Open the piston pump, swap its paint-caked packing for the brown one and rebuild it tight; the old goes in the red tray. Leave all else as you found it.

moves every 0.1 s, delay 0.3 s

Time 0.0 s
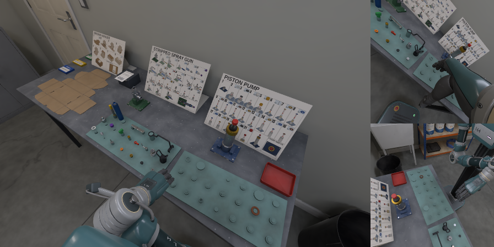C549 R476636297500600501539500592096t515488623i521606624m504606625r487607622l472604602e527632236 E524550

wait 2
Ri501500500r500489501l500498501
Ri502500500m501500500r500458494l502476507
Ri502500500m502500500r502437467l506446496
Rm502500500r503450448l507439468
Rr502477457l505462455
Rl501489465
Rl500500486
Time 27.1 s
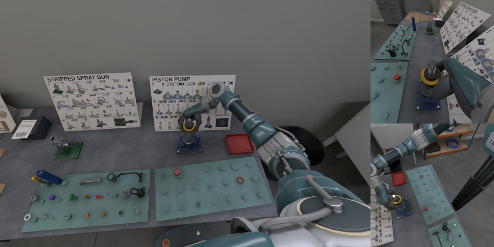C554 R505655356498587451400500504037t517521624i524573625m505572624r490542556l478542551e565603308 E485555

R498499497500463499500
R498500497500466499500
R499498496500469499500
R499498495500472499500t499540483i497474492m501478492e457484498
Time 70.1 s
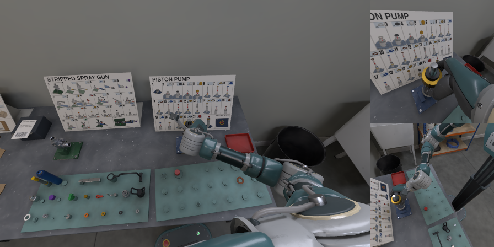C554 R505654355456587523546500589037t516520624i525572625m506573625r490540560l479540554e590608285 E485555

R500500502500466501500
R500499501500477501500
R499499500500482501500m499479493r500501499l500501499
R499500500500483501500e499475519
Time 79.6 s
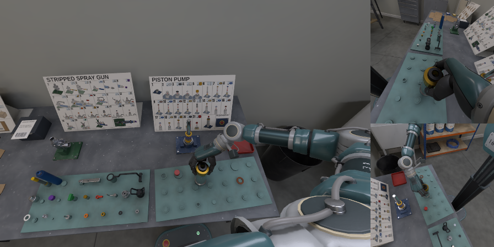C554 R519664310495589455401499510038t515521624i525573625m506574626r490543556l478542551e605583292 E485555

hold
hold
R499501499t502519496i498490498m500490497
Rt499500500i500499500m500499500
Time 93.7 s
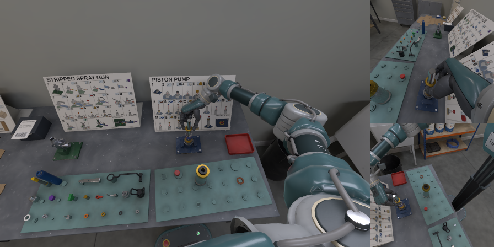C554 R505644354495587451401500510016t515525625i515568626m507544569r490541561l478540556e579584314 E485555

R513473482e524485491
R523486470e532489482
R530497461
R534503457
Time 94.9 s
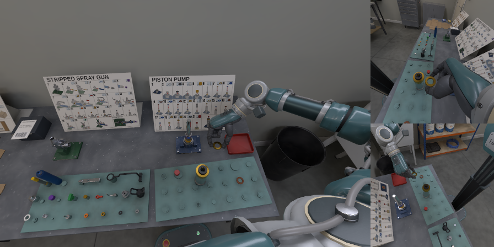C554 R534633320495587451401500510016t515525625i515568626m507544569r490541561l478540556e615566286 E485555

R512550484e496513501
R510551486500500499500
R509548487
R507542489
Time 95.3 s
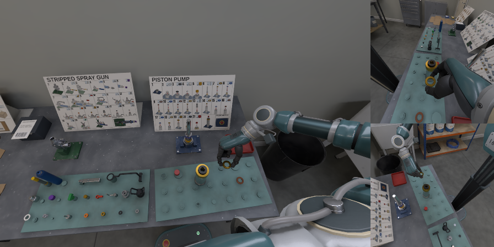C554 R542652310494587450401499511016t515525625i515568626m507544569r490541561l478540556e615569284 E485555

R504534493
R502526496
R500519498
R499511499
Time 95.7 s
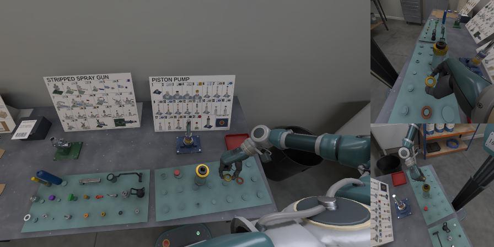C554 R546672306495586450401500511016t515525625i515568626m507544569r490541561l478540556e612578284 E485555

R499505499
R500502499
R499501499
R499501499
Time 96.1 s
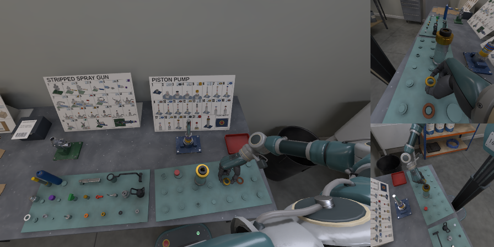C554 R546679305495586450401500511016t515525625i515568626m507544569r490541561l478540556e610582284 E485555

R499500499
hold
hold
R499504499
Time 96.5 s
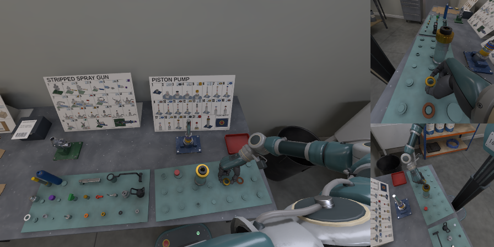C554 R547680305495587450401500511016t515525625i515568626m507544569r490541561l478540556e610583285 E485555

R498509500
R498509499
R499506499
R500504499
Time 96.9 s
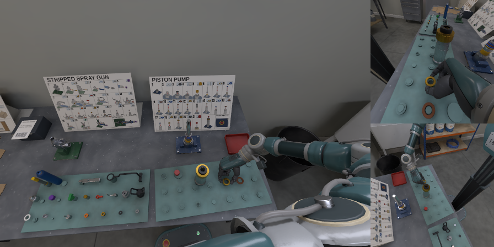C554 R546683306495587450401500511016t515525625i515568626m507544569r490541561l478540556e609584285 E485555

R499503499
R499502499
hold
R500500499
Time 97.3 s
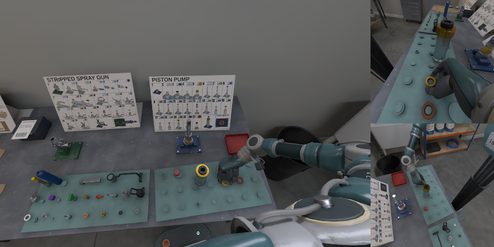C554 R546685306495586450401500511016t515525625i515568626m507544569r490541561l478540556e608586285 E485555

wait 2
R499500498t500504499i501496499
Rt500501500i500499500
Rt500499500i500501500
Rt500499500i500502500
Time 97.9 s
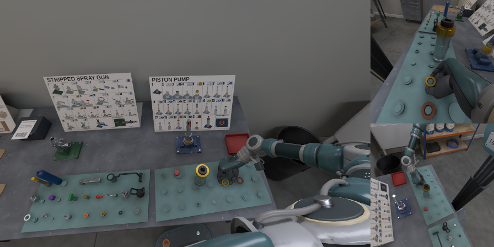C554 R546685306495587450401500511016t515525624i515568626m507544569r490541561l478540556e608586285 E485555

Rt500498500i500502500
Rt500498500i500503500
Rt500495500i500506500m500500501r500500501l500500501
Rm500500502r500500502l500500502
Rm500500504
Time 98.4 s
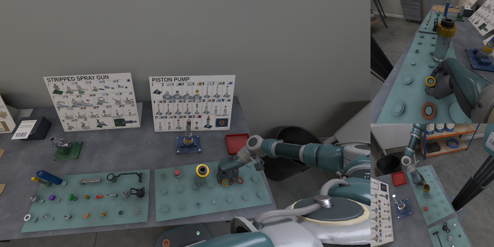C554 R546685305495587450401500511020t515522625i515570626m507544569r490541561l478540556e608586285 E485555

Rm500500504r500500502l500500502
Rr500500502
Rm500500502
R499497499r500499501l501500501
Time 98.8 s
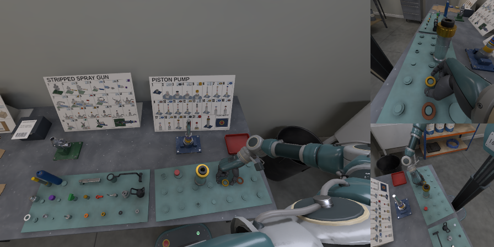C554 R546685305495587450401500511027t515518625i515575626m507544573r490541564l478540558e608586285 E485555

R499485499r500499501
R499471500l501499501e511479500
R499458500e515471498
R499450500e516467495
R499447499
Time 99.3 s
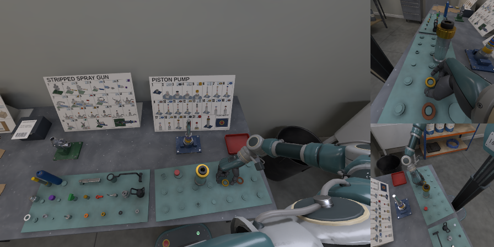C554 R546681305495587450401500511027t515518625i515576626m507543574r490540565l479540559e610582285 E485555

R499447499
R499447499
R498447500
R495448503
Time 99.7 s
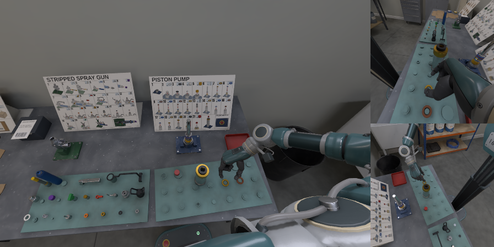C554 R546660305495587451401500511027t515518625i515576626m507543574r490540566l479539560e617567282 E485555

R491451508
R482460520
R474472530
R468486537
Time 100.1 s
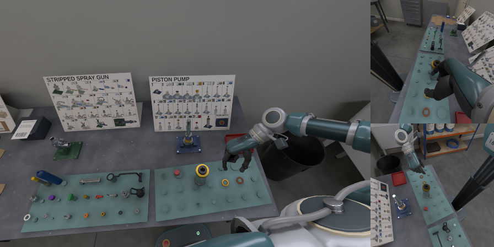C554 R545637307495587451401501510027t515518625i515576626m507543574r490540566l479539560e620557278 E485555

R466496540e477528534
R465500540e472525537
R465500540
R465500539
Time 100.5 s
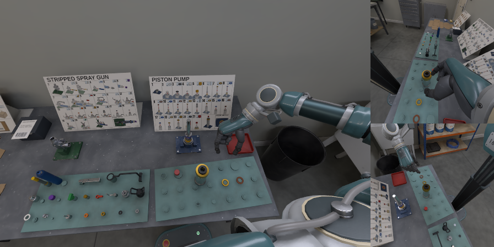C554 R534627320495587450401500510027t515518625i515576626m507543574r490540566l479539560e613567289 E485555

R466500539
R466500539
R467503538
R472515532e462510524
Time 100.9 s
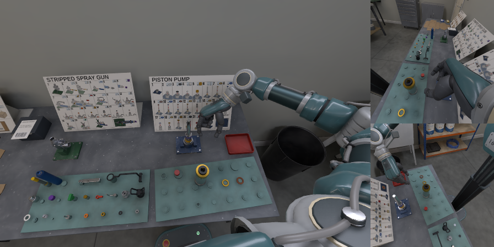C554 R519627337495586450401501510027t515518625i515576626m507543574r490540566l479539560e598576304 E485555

R479529524e466512517
R489541512e474517508
R497548501e482520500
R501545497e486518498
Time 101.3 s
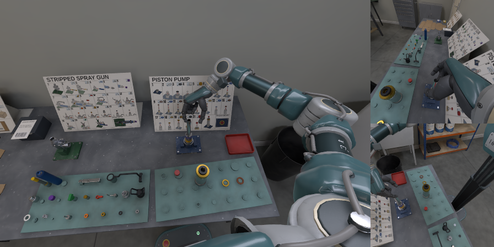C554 R507631353495586450401501510027t515518625i515576626m507543574r490540566l479539560e582581314 E485555

R500536497
R499526498
R499517498
R500510499
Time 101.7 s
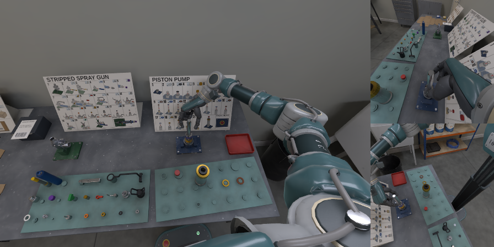C554 R505650355495586450401500510027t515518625i515576626m507543574r490540566l479539560e575588314 E485555

R500505499
R500502499
R499501498
R499500498
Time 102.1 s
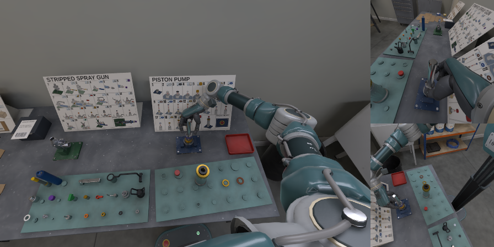C554 R505657355495586450401500510027t515518625i515576626m507543574r490540566l479539560e573591314 E485555

hold
hold
R499502499
R499506498
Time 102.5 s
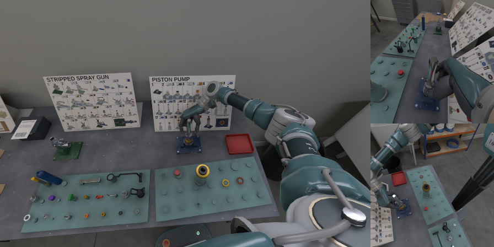C554 R505658355495587450401500510027t515518625i515576626m507543574r490540566l479539560e573591313 E485555

R499507498
R500506499
R500504499
R499502498
hold
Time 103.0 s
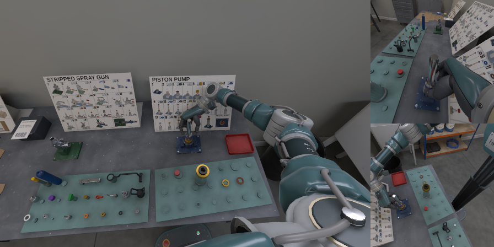C554 R505660355495587450401500510027t515518625i515576626m507543574r490540566l479539560e572592313 E485555

R499500498
hold
hold
hold
Rt500506500i500493500
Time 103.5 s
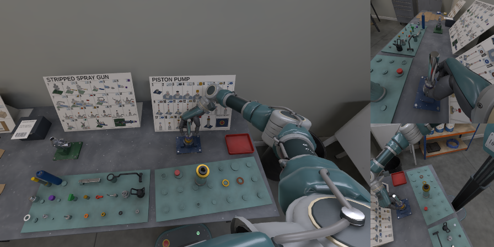C554 R505661355495587450401500510027t515518625i515576626m507543574r490540566l479539560e571593313 E485555

hold
Ri500493500
Rt500505500i500495500
Rt500505500
Rt500502499i500496499
Rt500503499i500493498m500500498r500500498l500500498
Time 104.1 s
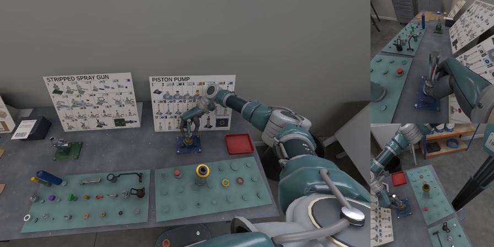C554 R505661355495587450401500510018t515523625i515569626m507543574r490540566l479539560e571593313 E485555

R500500499m500500497r500500497
Rt501506499i501493499m500500497l500500497
Rt500506499m500500497r500501498l500501498
R500498498
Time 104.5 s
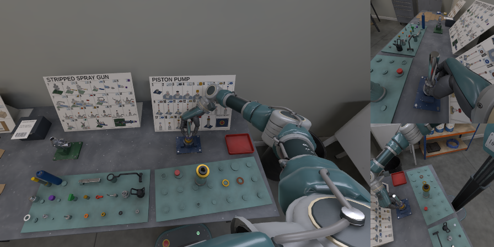C554 R505661355495587450401500510017t515524624i515567626m507544573r490540565l479539558e571593313 E485555

R500496498
R500495499m500500498r500501498l500500499
R499495499
R499496499
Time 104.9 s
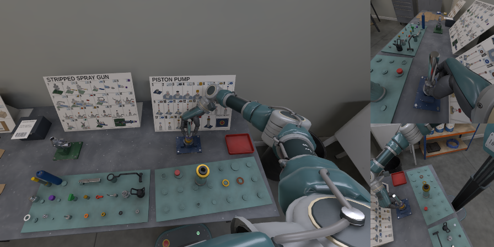C554 R505661355495587450401500510016t515524624i515567626m507544570r490541562l479540556e572592313 E485555

hold
R500498499
hold
hold
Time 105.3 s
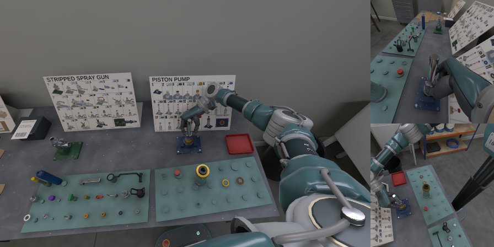C554 R505659355495587450401500510016t515524624i515567626m507544568r490542560l478540555e572592313 E485555

hold
R499494499
R498488499
R498480499
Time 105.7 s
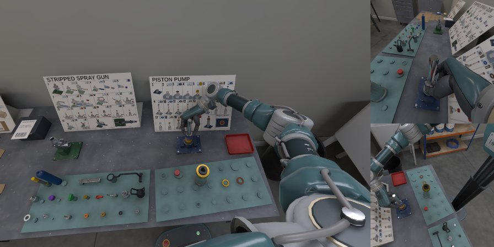C554 R505659355495587450401500510016t515524624i515567626m507544568r490542560l478540555e572592313 E485555

R498474499
R499464499e512484503
R499456499e514480504
R499450500e513479504
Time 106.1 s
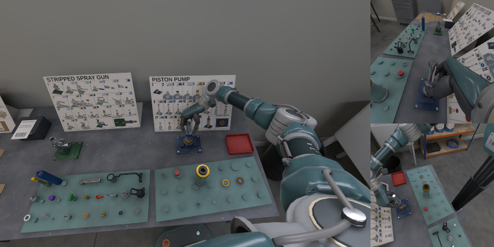C554 R505653355495587450401500510016t515524624i515567626m507544568r490542560l478540555e575589314 E485555

R501450499e512481502
R516461498501500500500e518483496
R533477497502500500500e526486488
R546491495503500500500
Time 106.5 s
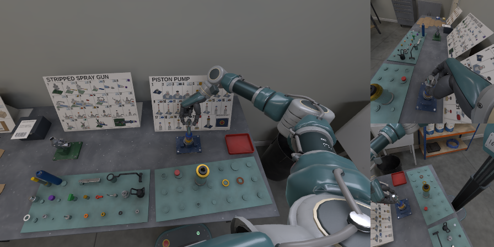C554 R505634355495587451401500510016t515524624i515567626m507544568r490542560l478540555e582580315 E485555

R550498495503500500500
R551501495503500500500
R550502495503499499500
R550502496503499499500
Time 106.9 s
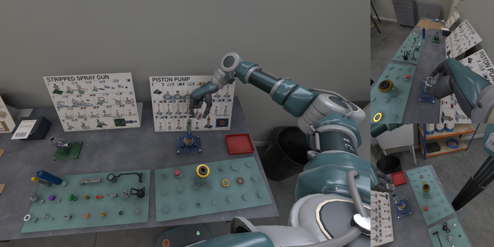C554 R520626354495589454401500511016t515524624i515567626m507544568r490542560l478540555e594575308 E485555

R550504496503500499500
R549510495504500499500e517491484
R547518495505500499500t502506499e514493486
R541528496504500499500
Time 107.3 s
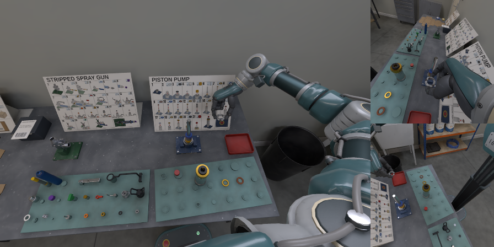C554 R545628354496591459401500510016t515524624i515567626m507544568r490542560l478540555e604572300 E485555

R533536496504500499500
R524542497504499499500
R518546497504499499500
R514549496504500499500
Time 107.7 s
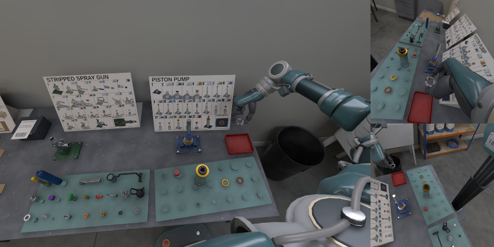C554 R561637353496593464401500511017t516524625i515567626m507544568r490542560l478540555e608571295 E485555

R512549496505500499500
R509546496506500499500
R507541497507500499500t499506499e489517502
R504531497506500499500
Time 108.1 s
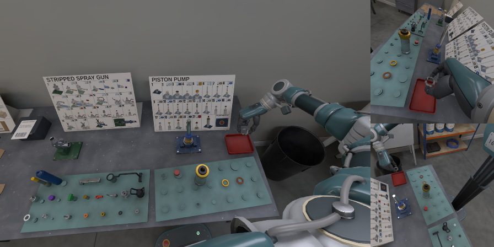C554 R569658353497595469401500510017t516524625i515567626m507544568r490542560l478540555e604580295 E485555

R501521498505500499500
R499512498504500499500
R499505498503500499500
R499502498
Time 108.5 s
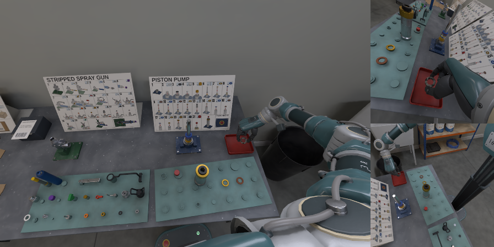C554 R572674352497597477401500510016t515524624i515567626m507544568r490542560l478540555e601586295 E485555

R499501499501500500500
hold
hold
R499499498
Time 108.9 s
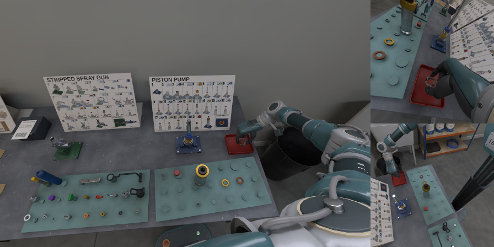C554 R572677353498598481401500510016t515524624i515567626m507544568r490542560l478540555e601587294 E485555

hold
R500500498
R500507499
R499514499
R498516498
R499513498
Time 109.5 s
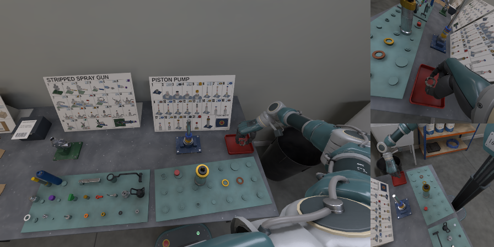C554 R572678353498598481401500511016t515524624i515567626m507544568r490542560l478540555e600587294 E485555

R499509498
R500506499
R499504499
R499503499
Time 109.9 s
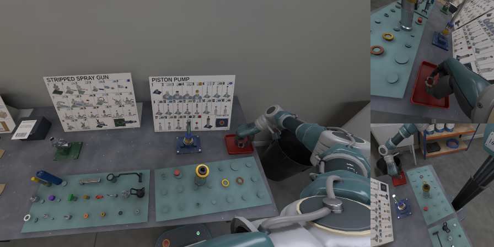C554 R572684352498598481401500511016t515524624i515567626m507544568r490542560l478540555e596592296 E485555

hold
R499500498
hold
hold
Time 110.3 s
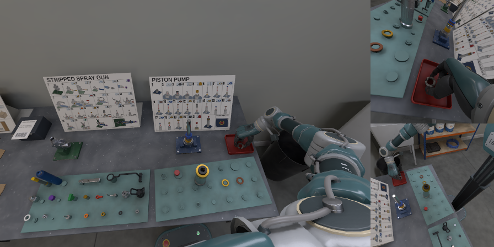C554 R572687353498598481401500511016t515524625i515566626m507544568r490542560l478540555e595593296 E485555

hold
Rt501503499i500497499
R499497498t500501500i500499500
R499487498t500499500i500501500
R499474498t500498500i500502500
R498462492499500500500t500498500i500502500
R496458482496500500500t500497500i500503500e528470487
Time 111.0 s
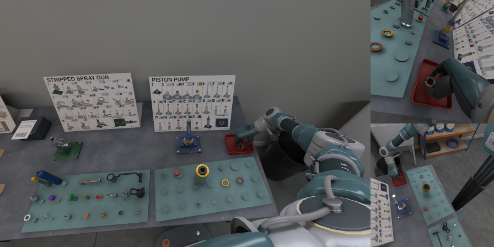C554 R572686352498598481401500510018t515523625i515567626m507544568r490542560l478540555e597592295 E485555

R493468467493500501500t500494500i500508500m500500502r500500502l500500502e525472485
R490482456490500502500t500497500
R488491450489500502500i500504500m500500505
R488494448489500501500r500500502l500500502
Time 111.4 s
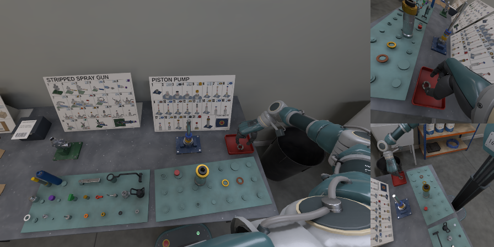C554 R571670347498597478401501510022t515520625i515570626m507544568r490542560l478540555e608579289 E485555

R489496448489500501500
R490499450489501502500i500499499m499500502r500500502
R491507459491501502500l501500501
R493515470493500501500r500499501
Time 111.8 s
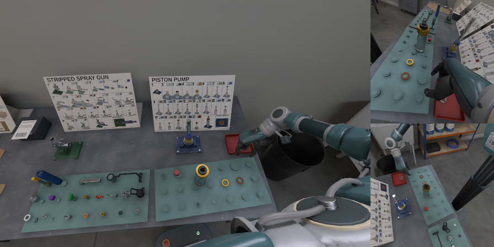C554 R567667325497593463400501510027t515518625i515576626m507544573r490542563l478540558e615573282 E485555

R495521481495499501500r500499501
R498524489l500499501
R499523494499500500500r500499501
R499518498e493512505
